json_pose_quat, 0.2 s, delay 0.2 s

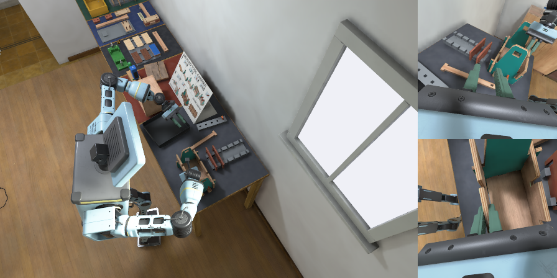R 408 72 134, -18 47 -86, 94 34 -1, 8. L 421 367 236, 56 -68 -47, -77 -64 0, 30. Base. Camera 439 -620 1791, 8 48 -87, 99 -16 0
{"right": {"position": [0.408, 0.072, 0.134], "rotation": [0.216, -0.556, -0.789, -0.147], "gripper": 0.008}, "left": {"position": [0.421, 0.367, 0.236], "rotation": [0.219, 0.777, -0.363, 0.465], "gripper": 0.030}, "base": [0.000, 0.000, 0.000]}

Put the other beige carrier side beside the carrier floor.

{"right": {"position": [0.408, 0.072, 0.130], "rotation": [0.215, -0.557, -0.789, -0.147], "gripper": 0.000}, "left": {"position": [0.421, 0.366, 0.237]}}
